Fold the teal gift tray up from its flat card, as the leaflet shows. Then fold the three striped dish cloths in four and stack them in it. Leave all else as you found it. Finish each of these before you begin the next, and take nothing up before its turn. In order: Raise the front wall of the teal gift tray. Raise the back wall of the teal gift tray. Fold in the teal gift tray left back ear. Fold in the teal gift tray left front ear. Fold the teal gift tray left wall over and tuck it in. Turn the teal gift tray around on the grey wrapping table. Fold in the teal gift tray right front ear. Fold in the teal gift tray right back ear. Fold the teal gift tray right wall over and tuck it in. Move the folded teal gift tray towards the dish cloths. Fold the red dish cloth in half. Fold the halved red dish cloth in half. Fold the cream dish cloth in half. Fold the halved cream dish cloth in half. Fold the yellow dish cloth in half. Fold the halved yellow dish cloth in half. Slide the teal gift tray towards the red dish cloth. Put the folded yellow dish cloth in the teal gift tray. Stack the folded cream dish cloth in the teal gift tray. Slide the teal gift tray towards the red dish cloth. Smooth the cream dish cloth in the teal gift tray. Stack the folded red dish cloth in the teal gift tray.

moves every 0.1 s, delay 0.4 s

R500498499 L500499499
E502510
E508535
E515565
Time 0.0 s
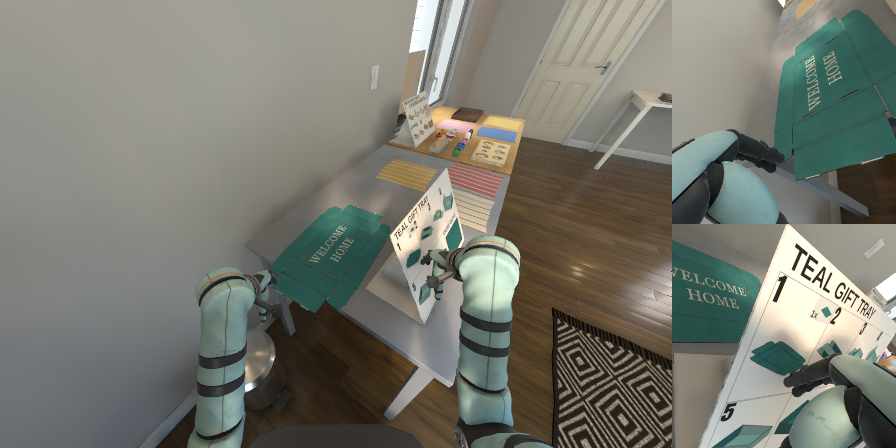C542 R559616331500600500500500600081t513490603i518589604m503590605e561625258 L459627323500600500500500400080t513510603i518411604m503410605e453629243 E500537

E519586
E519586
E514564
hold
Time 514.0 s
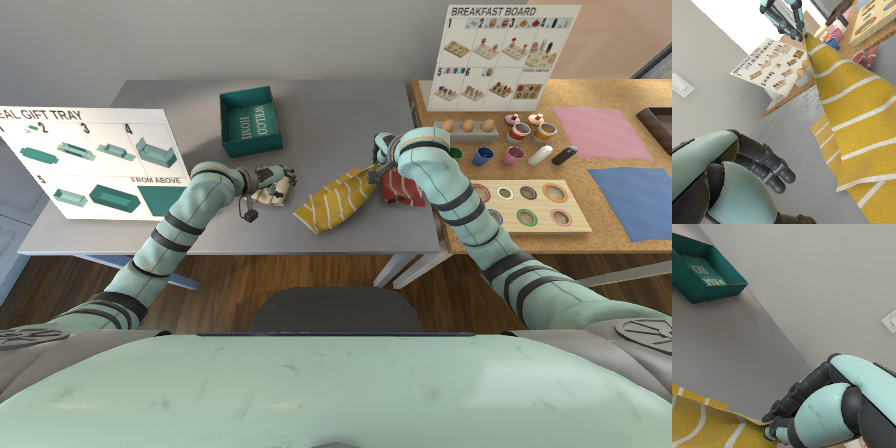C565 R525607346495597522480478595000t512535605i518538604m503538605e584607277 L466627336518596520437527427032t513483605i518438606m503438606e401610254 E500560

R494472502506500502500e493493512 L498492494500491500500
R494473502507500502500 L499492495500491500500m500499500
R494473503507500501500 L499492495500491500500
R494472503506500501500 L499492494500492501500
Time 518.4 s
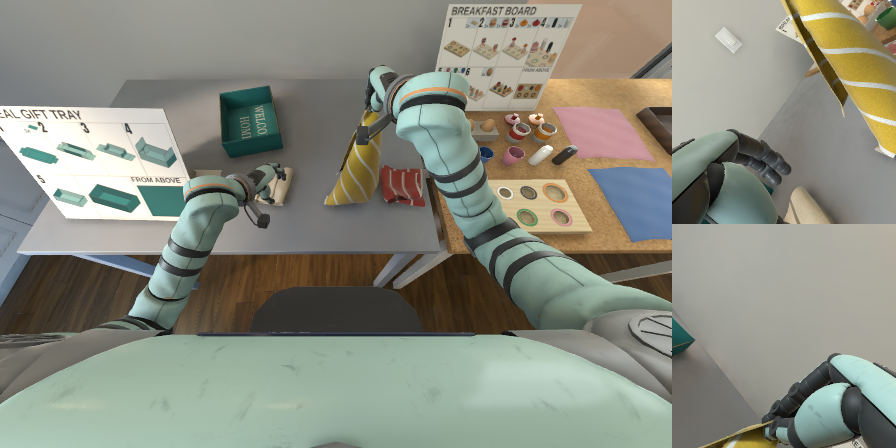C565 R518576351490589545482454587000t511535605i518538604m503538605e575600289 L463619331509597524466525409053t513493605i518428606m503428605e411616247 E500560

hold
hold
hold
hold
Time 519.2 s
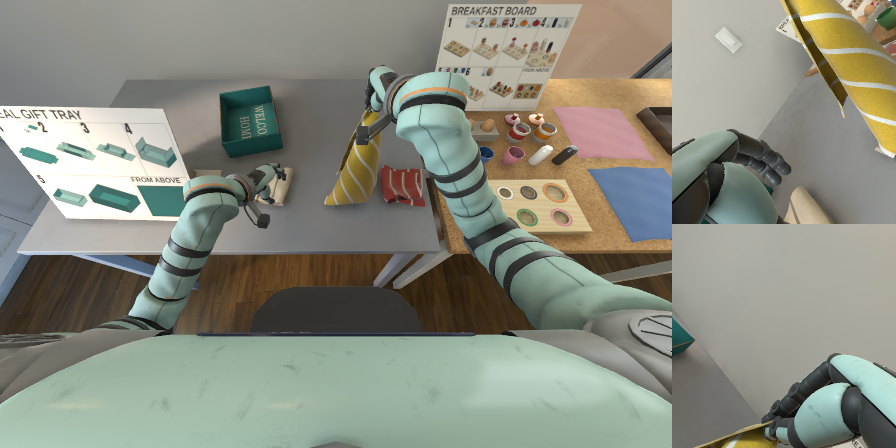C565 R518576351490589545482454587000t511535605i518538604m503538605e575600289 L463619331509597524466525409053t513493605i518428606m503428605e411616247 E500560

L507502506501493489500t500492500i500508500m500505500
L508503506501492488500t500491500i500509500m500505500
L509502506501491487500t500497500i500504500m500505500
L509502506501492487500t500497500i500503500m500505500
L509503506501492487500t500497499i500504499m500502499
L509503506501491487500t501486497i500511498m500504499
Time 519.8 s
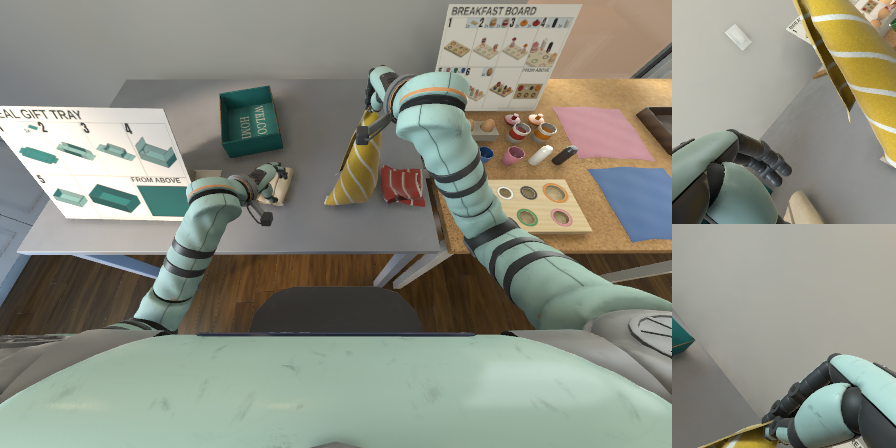C565 R518576351490589545482454587000t511535605i518538604m503538605e575600289 L465620333518595525476529408045t513489605i518433606m503432606e415618245 E500560

L509502506501491487500t500498500i500502500m500501500
L509502505502492487500i500497500e511503494
L509503505502492487500e504501496
L509503506501492487500i500497500e504500498
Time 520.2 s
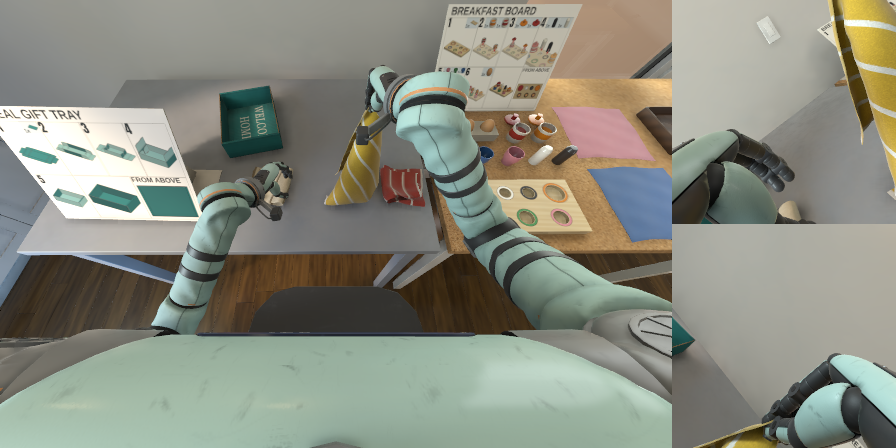C565 R518576351490589545482454587000t511535605i518538604m503538605e575600289 L469621336531590529492533406036t513486605i518437605m504436605e421621242 E500560

L509503506501492487500e506501498
L509503506501492487500t500501500e508501498
L509503505501492487500e509502498
L510503505501492487500e511502498
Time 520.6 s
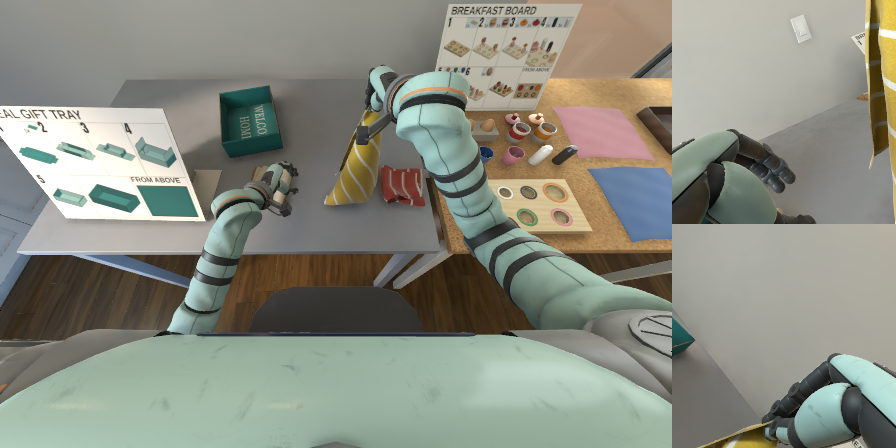C565 R518576351490589545482454587000t511535605i518538604m503538605e575600289 L474623339546581536513534407033t513483605i518438605m504437605e427622239 E500560

L510504506501492487500e513502498
L509503506501492487500e514501498
L509503505501492487500e516501498
L510503505501491487500e518501498
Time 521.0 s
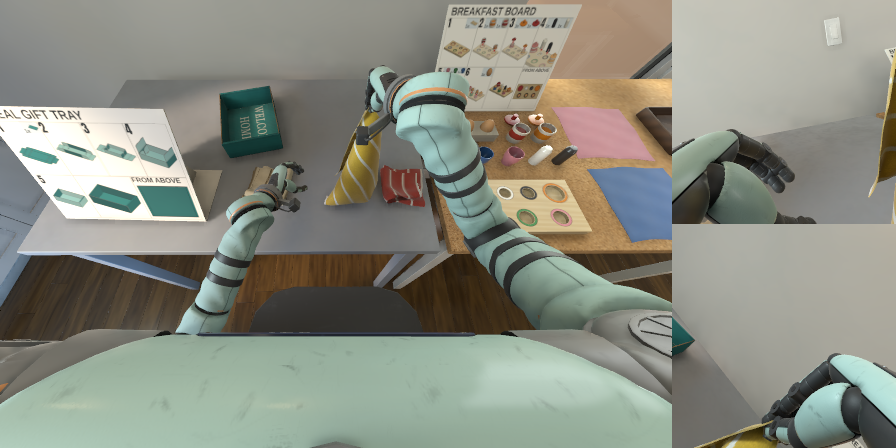C565 R518576351490589545482454587000t511535605i518538604m503538605e575600289 L478624342556572542529531410034t513484605i518437605m504437605e430623238 E500560

L510503506501491488500e520500498
L510503506501492488500e521500498
L510503505501493488500e520500499
L510505506501495492500e513500504
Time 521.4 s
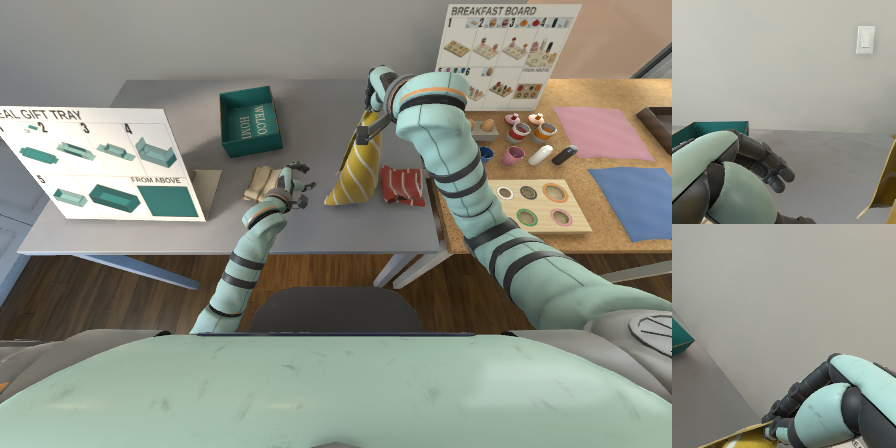C565 R518576351490589545482454587000t511535605i518538604m503538605e575600289 L482626345563559550546524414034t513484605i518437605m504437605e436623237 E500560

L511506507e505499509
L511506507500500500500e501499512
L510507506e500499512
L510507506e500499512
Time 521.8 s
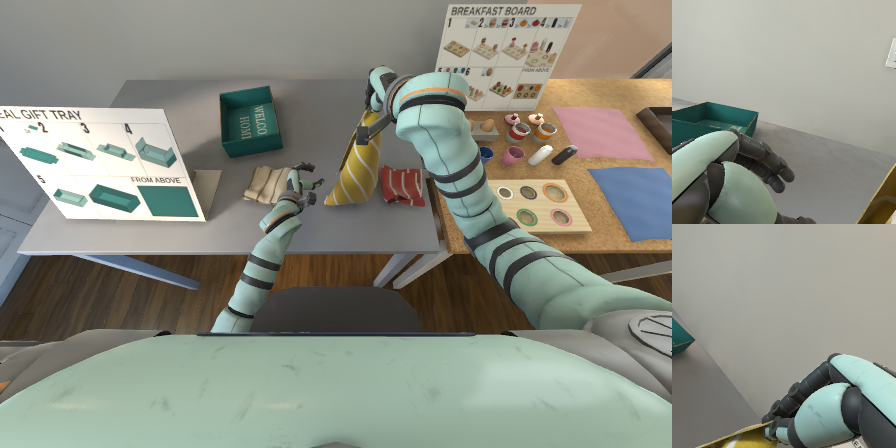C565 R518576351490589545482454587000t511535605i518538604m503538605e575600289 L487628349566546559560515421034t513484605i518437605m504437605e444623236 E500560

L511506506e500498513
L511506507e500498514
L510506506e501498513
L506503503e501499508
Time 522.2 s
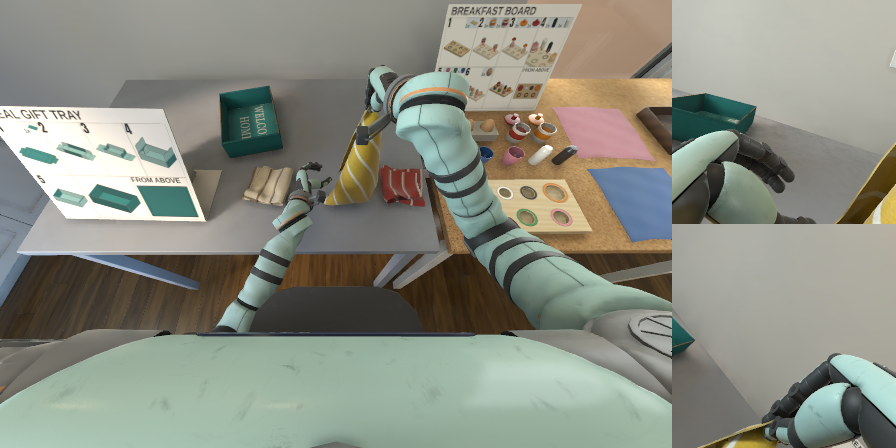C565 R518576351490589545482454587000t511535605i518538604m503538605e575600289 L492631352566544560561514422034t513484605i518437605m504437605e446623241 E500560

hold
hold
hold
hold
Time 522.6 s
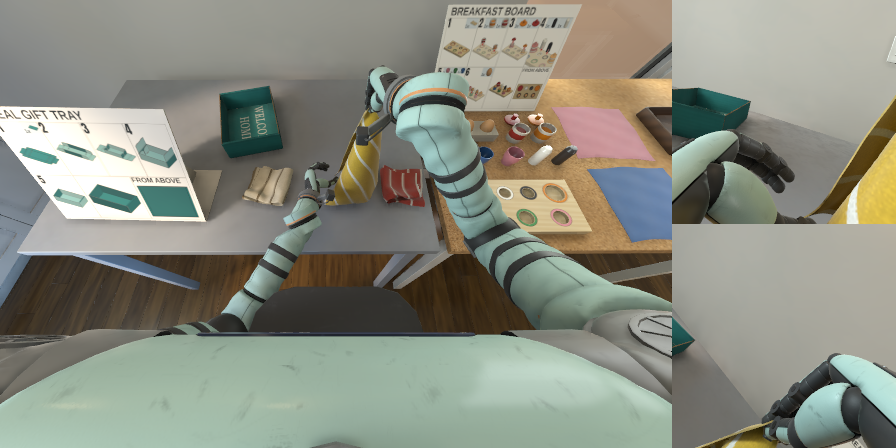C565 R518576351490589545482454587000t511535605i518538604m503538605e575600289 L497635356566544560561514422034t513484605i518437605m504437605e446622247 E500560

hold
hold
hold
hold
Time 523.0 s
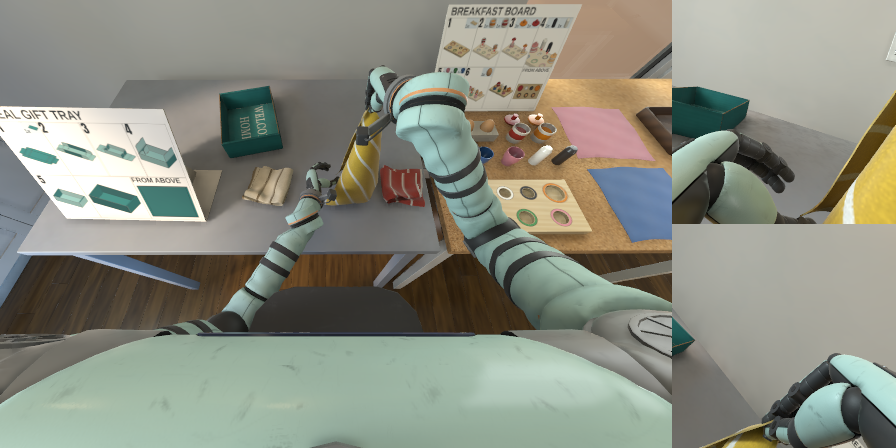C565 R518576351490589545482454587000t511535605i518538604m503538605e575600289 L497635356566544560561514422034t513484605i518437605m504437605e446622247 E500560

hold
hold
hold
hold
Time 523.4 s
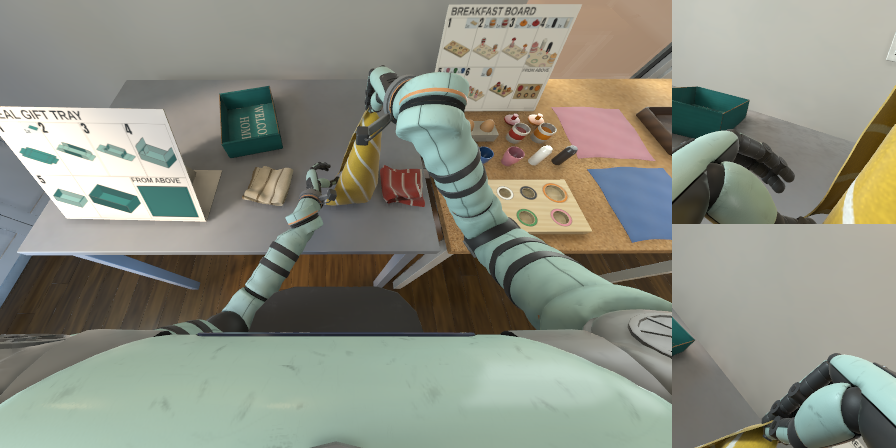C565 R518576351490589545482454587000t511535605i518538604m503538605e575600289 L497635356566544560561514422034t513484605i518437605m504437605e446622247 E500560

hold
hold
hold
hold
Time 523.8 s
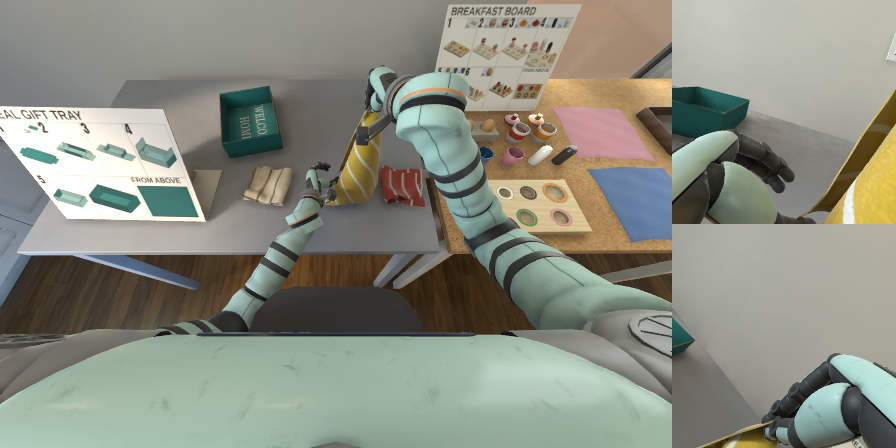C565 R518576351490589545482454587000t511535605i518538604m503538605e575600289 L497635356566544560561514422034t513484605i518437605m504437605e446622247 E500560

hold
hold
L502500500t500495500i500504500m500505500
L504501502t500494500e499499506
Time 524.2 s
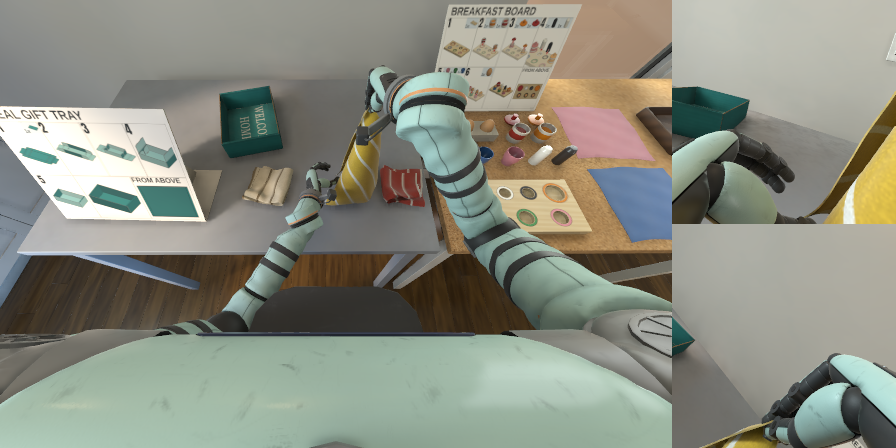C565 R518576351490589545482454587000t511535605i518538604m503538605e575600289 L497635356566544560561514422034t513484605i518437605m504437605e446622247 E500560

L504501502i500504500m500505500e497499508
L504501502t500497499i500501500m500501500e498499507
L504501502t501488497i500507499m500504499e499499508
L504501502t500499500i500500501m500501500e499499507
L504501502t500493498i500505499m500503499e499499507
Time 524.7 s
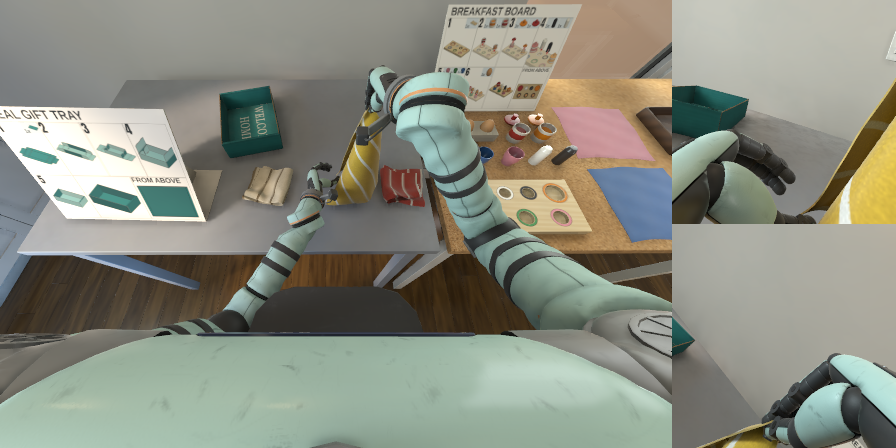C565 R518576351490589545482454587000t511535605i518538604m503538605e575600289 L498636356566544560561514422028t513481605i518440605m504441605e446622248 E500560

L504501502t499506501i500499500m500499500e499498507
Le499499505
Li500498501
hold
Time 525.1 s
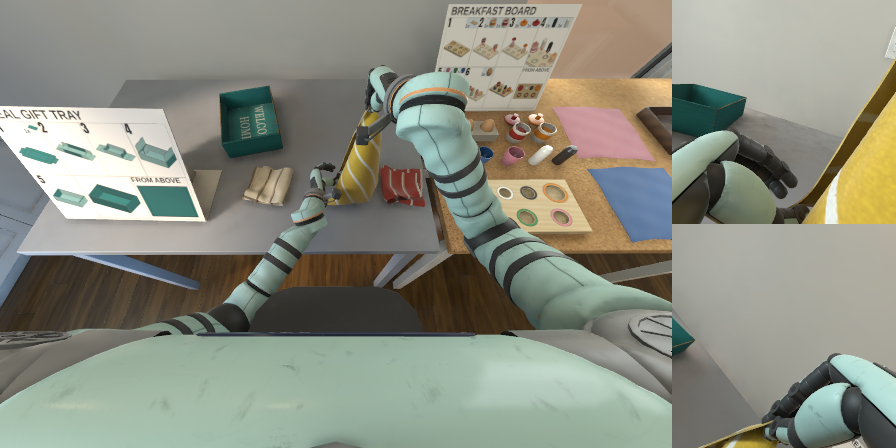C565 R518576351490589545482454587000t511535605i518538604m503538605e574600289 L500637357566544560561514422015t513472603i518445605m504444605e446622250 E500560

L500498499t500498500i500501500m500502500
Lt500495500i500505500m500504500
Li500505500
Lt500496500i500505500m500504500
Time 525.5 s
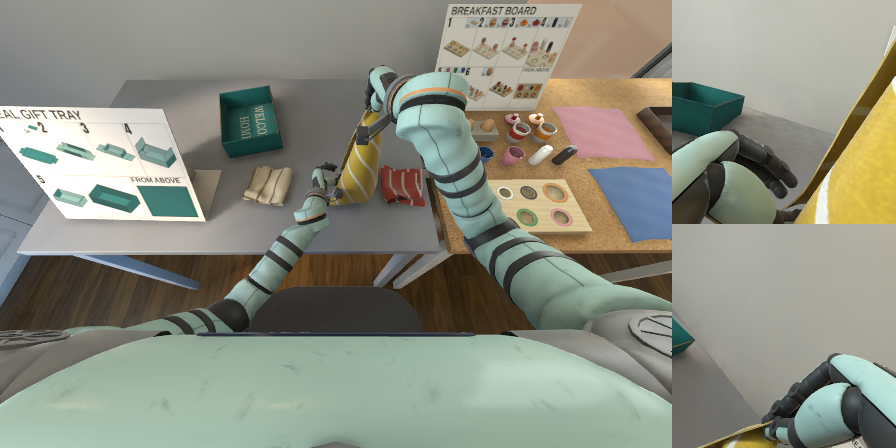C565 R518576351490589545482454587000t511535605i518538604m503538605e574600289 L501638358566544560561514422021t512477604i518444605m504443605e445621252 E500560

Lt500497500i500506500m500504500
Lt500497500i500506500m500504500
Lt500497500i500506500m500504500
Lt500496500i500506499m500504500
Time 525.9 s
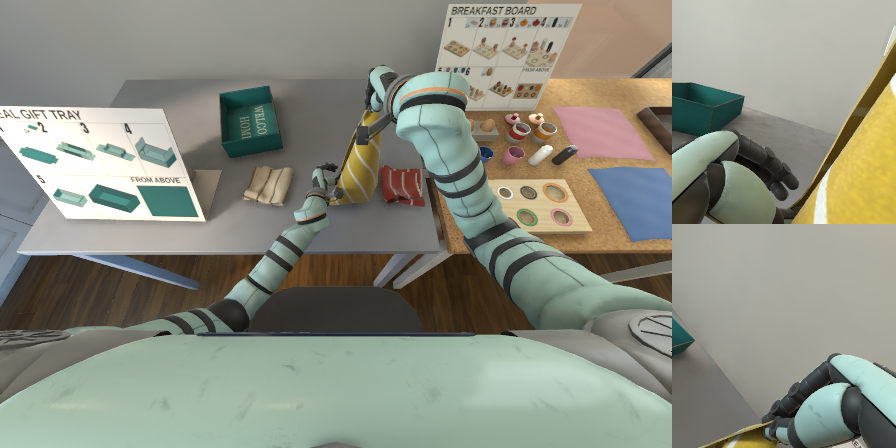C565 R518576351490589545482454587000t511535605i518538604m503538605e574600289 L501637358566544560561514422015t512474604i518447605m504446605e445621252 E500560

Lm500504500
Lt500496500i500503500m500504500
Lt500496500i500504499m500505500
Lt500496500i500505499m500505500
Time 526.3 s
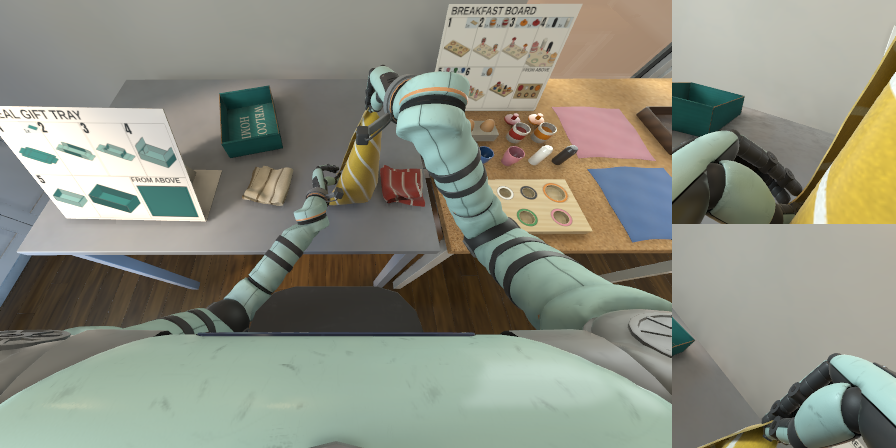C565 R518576351490589545482454587000t511535605i518538604m503538605e574600289 L501637358566544560561514422006t513471604i518453606m504451605e445621252 E500560

Lt500495500m500505500
Lt500494500m500505500
Lt500493500
Lt501489498i499506498m500502499
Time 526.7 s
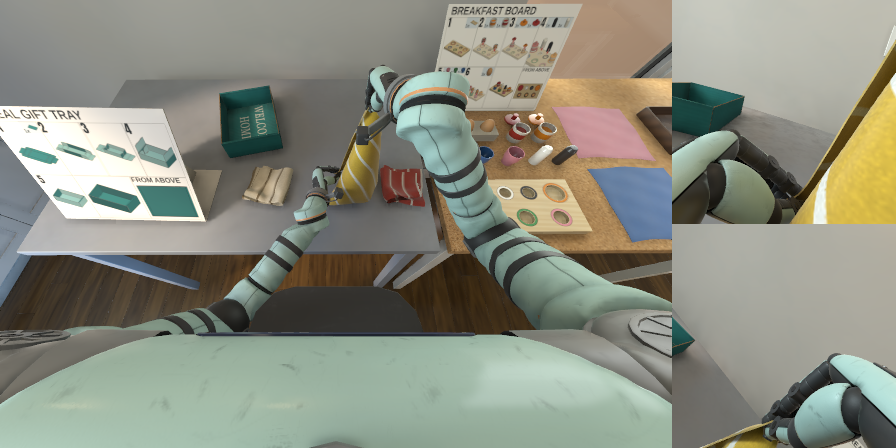C565 R518576351490589545482454587000t511535605i518538604m503538605e574600289 L501637358566544560561514422000t513468605i518457606m504456605e445621252 E500560

Lt503478491i497515493m501506496
Lt505466483i496522488m501511494
Lt505463480i495525486m501512493
hold
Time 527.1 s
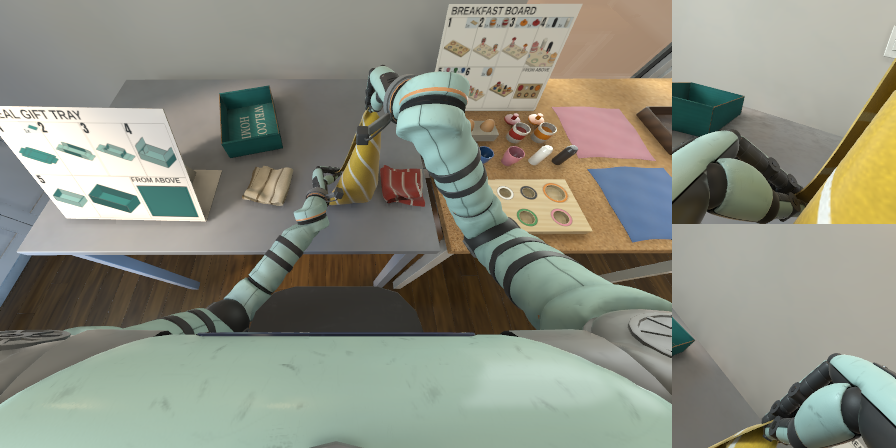C565 R518576351490589545482454587000t511535605i518538604m503538605e574600289 L501637358566544560561514422000t512466606i519458606m503461606e445621252 E500560

hold
hold
hold
hold
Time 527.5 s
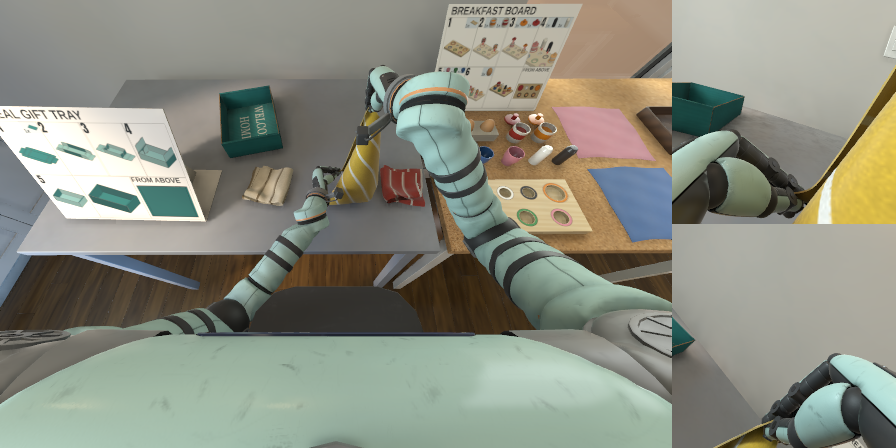C565 R518576351490589545482454587000t511535605i518538604m503538605e574600289 L501637358566544560561514422000t512462605i519460605m504463604e445621252 E500560

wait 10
R502499501500501500500 L491492500499501503500
R504499503499502500500 L483485501498502506500
R505500504 L482482501498502507500
R505500504499501499500 L482482501498502507500e475495513
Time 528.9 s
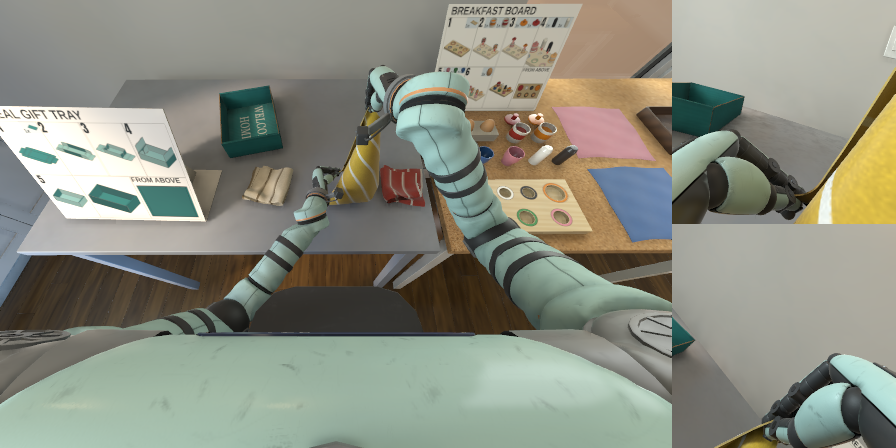C565 R518576351490589545482454587000t511535605i518538604m503538605e574600289 L501637358566544560561514422000t512461605i519460605m504464604e445621252 E500560

R505500504499502499500 L482483501498502507500t506467481e474494514
R505500504499502500500 L482482502498502508500e478494512
R506500504499502500500 L484479502498502510500e481493514
R507499504 L485475502498502513500
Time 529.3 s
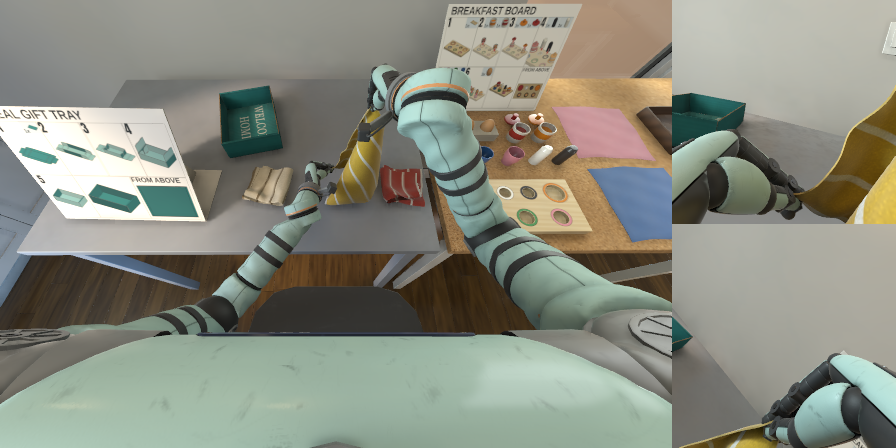C565 R519576352491589545483454587000t511535605i518538604m503538605e575600289 L495633359564550558558517421000t511461605i519460605m504463605e439621254 E500560

R507498504499502500500 L486474502497503514500
R506499504499502500500 L487473502497503513500
R506499505499502499500 L486473503498503513500
R506499505499502499500 L485474503498503514500
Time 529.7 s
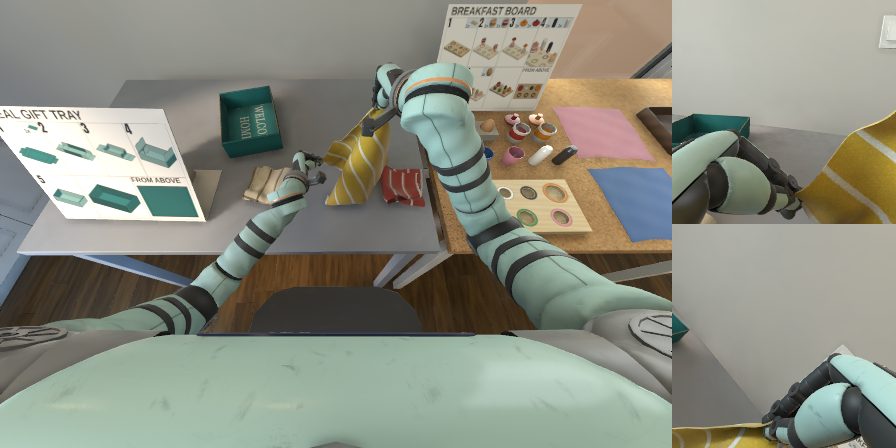C565 R522577355493590543485456589000t511535605i518538604m503538605e576599290 L488626360559560554554522418000t511460604i519460605m503463605e428618260 E500560

R506499504499502500500 L486474502498503514500e490487520
R507499504499502500500 L487473502498503513500e491486521
R506499504499502500500 L490471502498505512500e493485521
R505499504499502500500 L494469503498507512500e495484522
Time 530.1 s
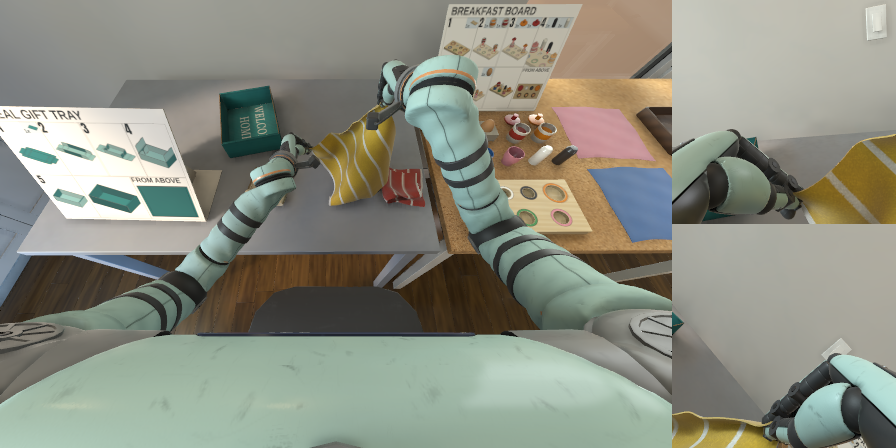C565 R525577357495591542488458590000t512535605i518538604m503538605e577598290 L480613361545574549543530415000t511460604i519460605m503463605e422613269 E500560

R505499505499502500500 L496467503499507512500e496482523
R505499505499502500500 L496467502499507511500e495481523
R505499504499503500500 L496467502499508511500
R505499504 L496467502499508512500
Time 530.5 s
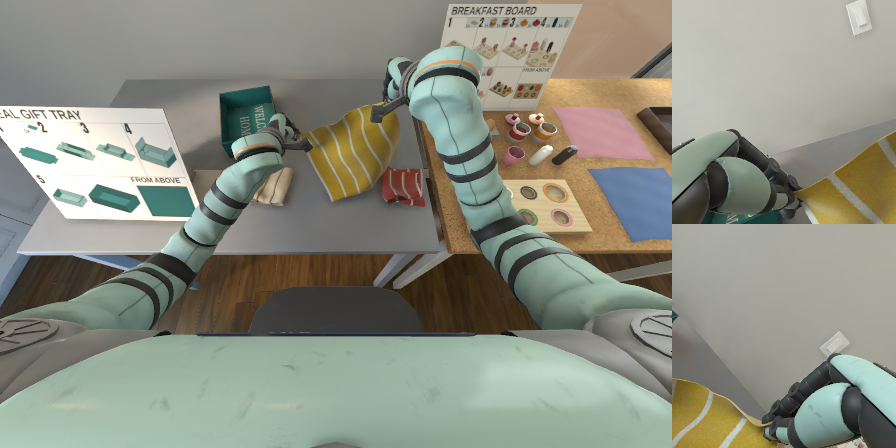C565 R528578359495592540490460591000t512535605i518538604m503538605e577597291 L475604362534583545533534412000t511460604i519460605m503463605e419609275 E500560

R504499504500502500500 L496467502499508511500
R504499504499503500500 L496469502499507510500
L498480501500504506500
L499493499500502502500
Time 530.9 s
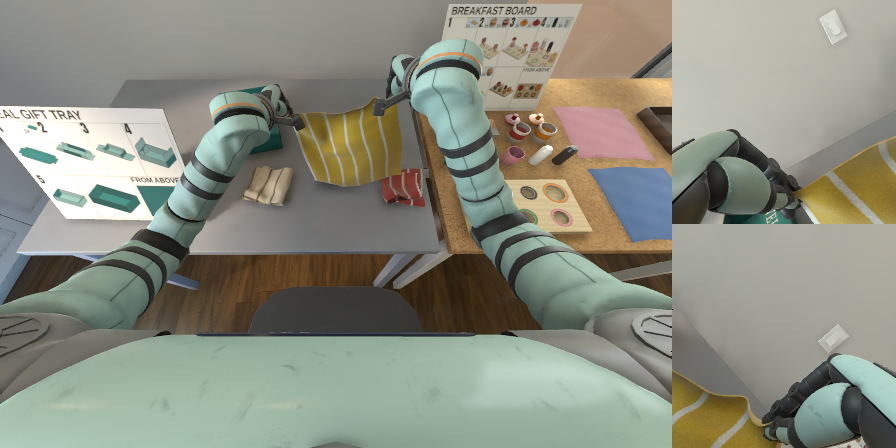C565 R530578362497592538493462592000t512535605i518538604m503538605e577596291 L472588363522589539514537408000t511459604i519460605m503463605e417598287 E500560

L500498498
hold
R501498499
hold
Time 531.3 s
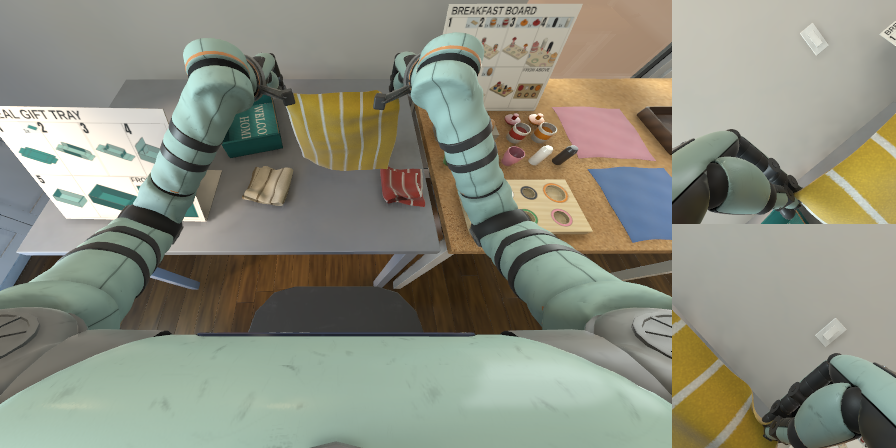C565 R531578364498593537496463593000t512535605i518538604m503538605e577596292 L471578364515592537502537407000t511459604i519460605m503463605e416592292 E500560

hold
hold
hold
hold
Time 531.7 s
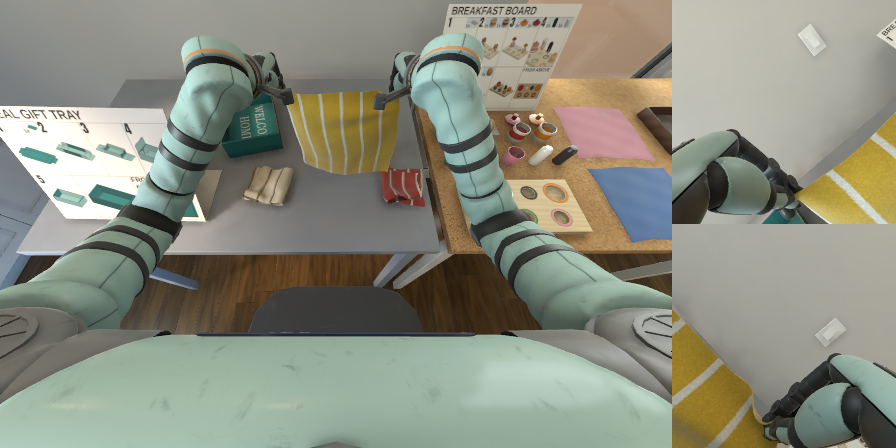C565 R531578364498593537496463593000t512535605i518538604m503538605e577596292 L471578364515592537501537407000t511459604i519460605m503463605e416592292 E500560

hold
hold
hold
hold
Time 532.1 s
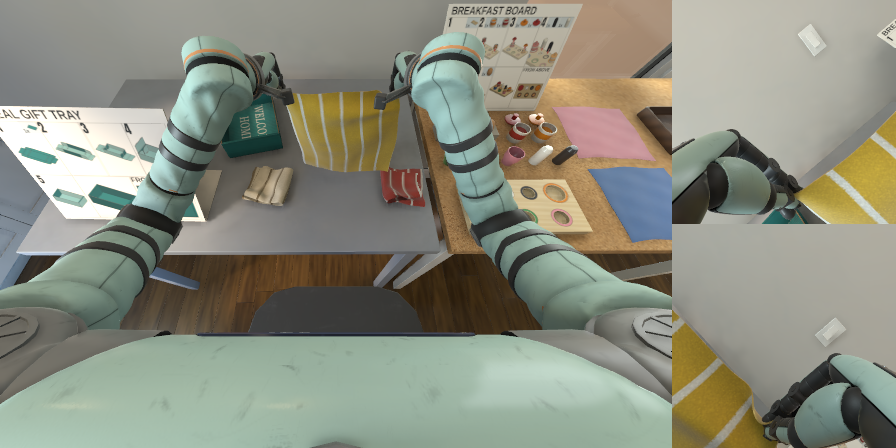C565 R532578364498593537496463593000t512535605i518538604m503538605e577596292 L471578364515592537501537407000t511459604i519460605m503463605e416592292 E500560

hold
hold
hold
hold
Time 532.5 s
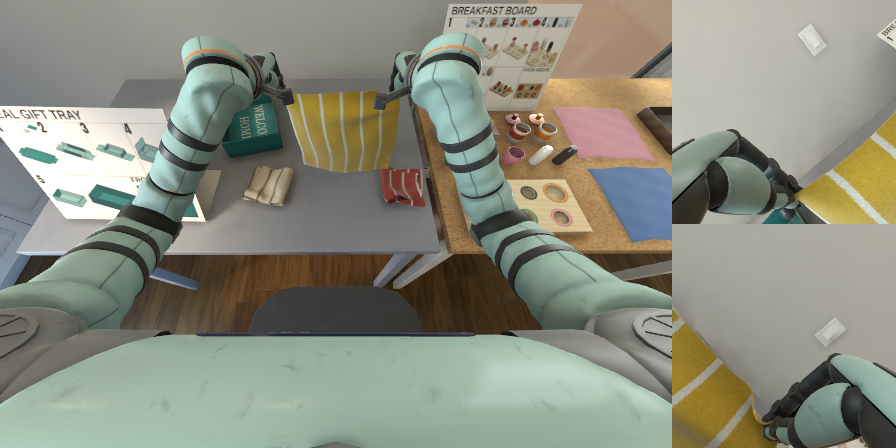C565 R532578364498593537496462593000t512535605i518538604m503538605e577596292 L471578364515592537501537407000t511459604i519460605m503463605e416592292 E500560

hold
hold
hold
hold
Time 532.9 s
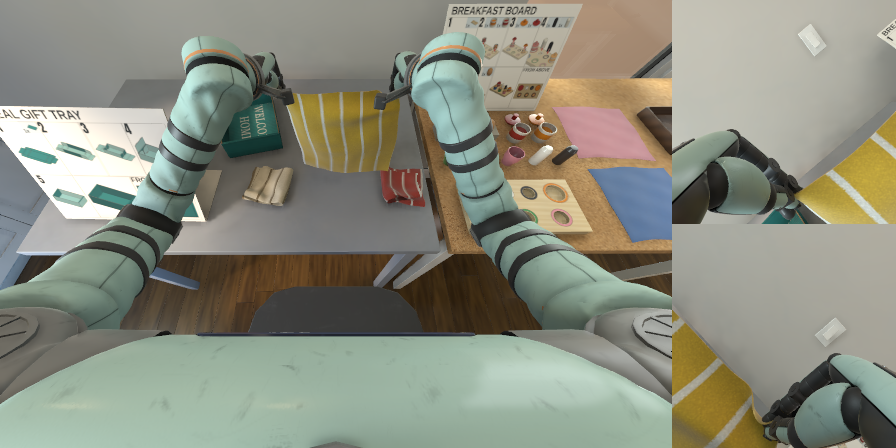C565 R532578364498593537496462593000t512535605i518538604m503538605e577596292 L471578364515592537501537407000t511459604i519460605m503463605e416592292 E500560

hold
hold
hold
hold
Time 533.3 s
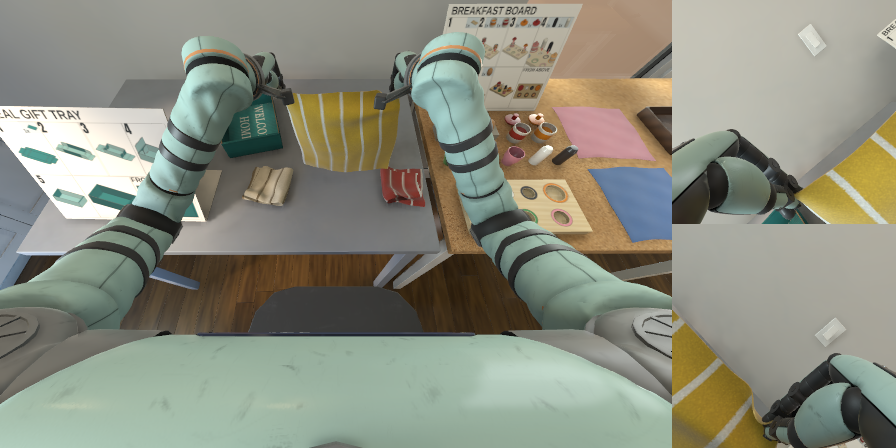C565 R532578364498593537496463593000t512535605i518538604m503538605e577596292 L471578364515592537501537407000t511459604i519460605m503463605e416592292 E500560

hold
hold
hold
hold
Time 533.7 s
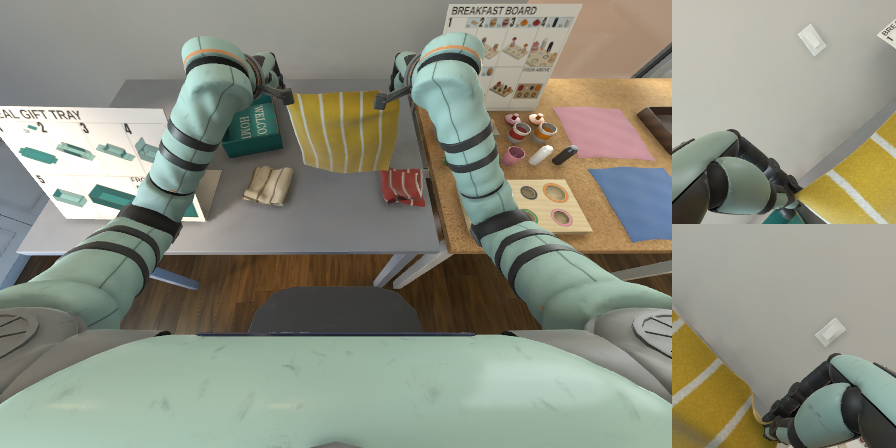C565 R532578364498593537496462593000t512535605i518538604m503538605e577596292 L471578364515592537501537407000t511459604i519460605m503463605e416592292 E500560

hold
hold
hold
hold
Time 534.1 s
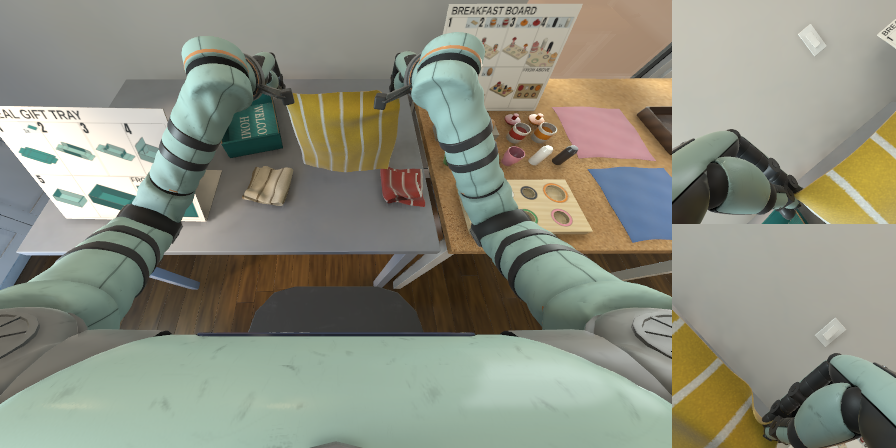C565 R532578364498593537496463593000t512535605i518538604m503538605e577596292 L471578364515592537501537407000t511459604i519460605m503463605e416592292 E500560

R498500505501500499500 L498500505501499501500
R496502512 L496502512501499502500
R496503514501500500500 L496502514501500502500
R496502514502500501500 L496502514502500502500
R496502514502499500500 L496502513
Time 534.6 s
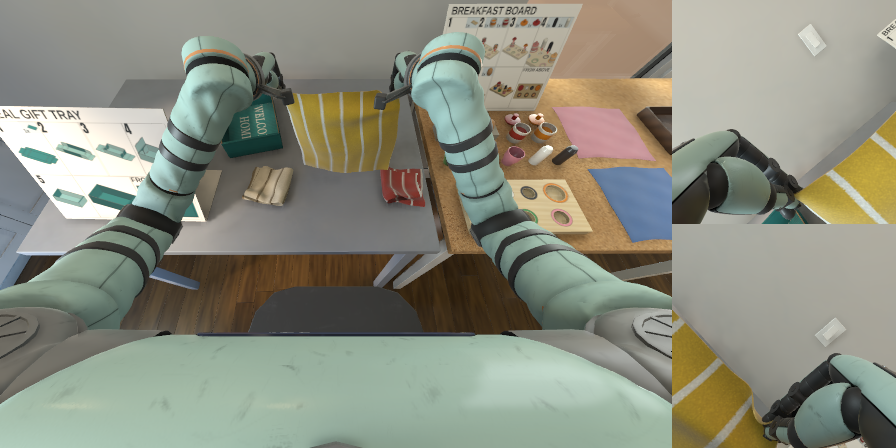C565 R531578365499592538496462592000t512535605i518538604m503538605e577595292 L470579365514592538502538407000t511459604i519460605m503463605e416592292 E500560

R496503511502499500500e503494504 L496502511502499501500
R498505502502500500500e505499499 L498505502502500501500
R500507493502500500500 L500507493502500501500
R500507489502500501500 L500508489502500500500
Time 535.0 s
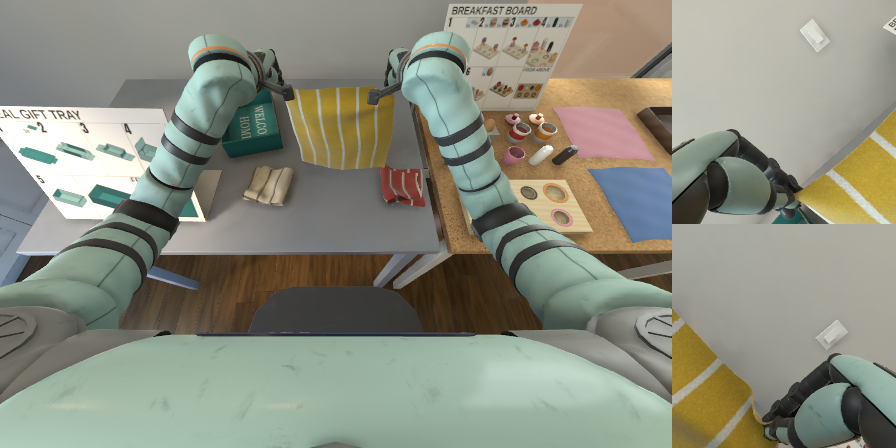C565 R530580371498592539495461592000t512535605i518538604m503538605e577594294 L469580371512591539501539408000t511459604i519460605m503463605e416591293 E500560

R500508489502500501500 L500508489
R500509490502500500500 L500508489501500500500
R500509489 L500509489502500500500
R500511486 L500511486501500500500e494507489
